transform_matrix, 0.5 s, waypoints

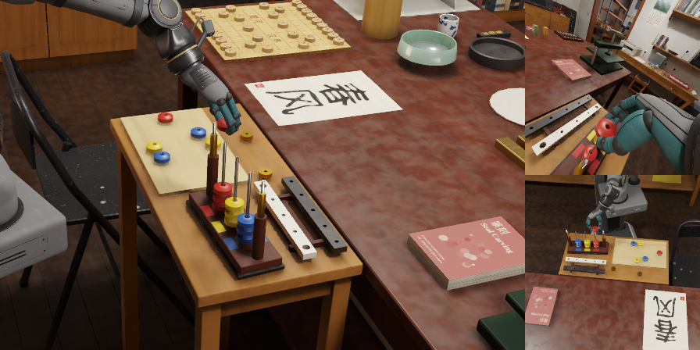R 428 -222 206, 33 -4 -94, -13 -99 0, 29, tips 13 19 104, 20 60 106, 5 60 105. Base. Camera -472 -1236 944, 60 60 -53, 74 -67 6
matrix: 0.936 -0.133 0.325 0.428 -0.125 -0.991 -0.044 -0.222 0.328 0.000 -0.945 0.206; gripper: 0.029; thumb: 0.013 0.019 0.104; index: 0.020 0.060 0.106; middle: 0.005 0.060 0.105
base: 0.000 0.000 0.000

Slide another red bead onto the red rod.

matrix: 0.937 -0.134 0.321 0.420 -0.126 -0.991 -0.046 -0.228 0.324 0.002 -0.946 0.194; gripper: 0.014; thumb: 0.013 0.022 0.104; index: 0.020 0.057 0.105; middle: 0.005 0.059 0.105
